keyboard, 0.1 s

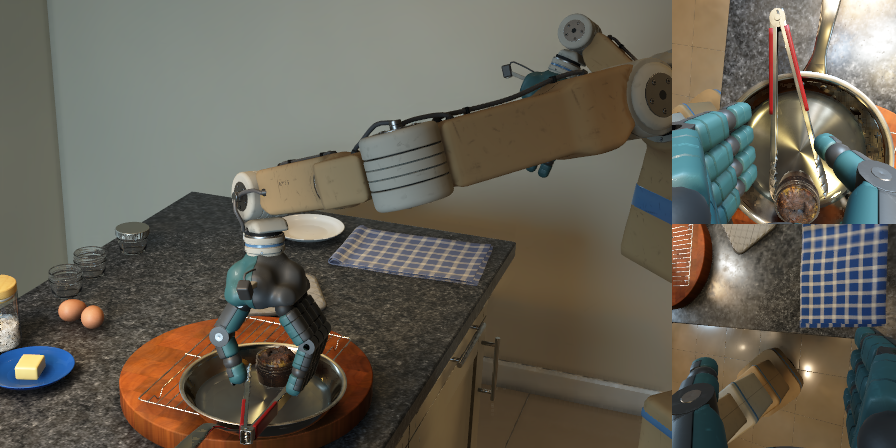R 388 627 2018, -38 91 -18, 28 30 91, 156, tips 0 -96 181, 43 93 184, 14 93 184, -14 93 184, -43 93 184. L -86 771 1388, 5 98 -21, -98 9 20, 73, tips 0 50 181, 43 -48 184, 14 -48 184, -14 -48 184, -43 -48 184. Camera 908, 1 36 93, 100 -2 0

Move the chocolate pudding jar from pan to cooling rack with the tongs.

L> a2
